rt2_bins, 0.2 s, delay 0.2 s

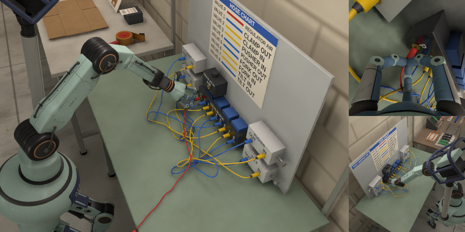R 552 396 39, 72 14 -68, 50 -79 37, 1, tips 0 -7 134, 6 4 131, -7 8 134. Base. Camera 447 -811 1105, 1 72 -70, 100 -2 0

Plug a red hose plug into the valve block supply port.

0 132 130 128 128 128 128 255 128 128 128 128 128 128 128 128 128 128 128 128
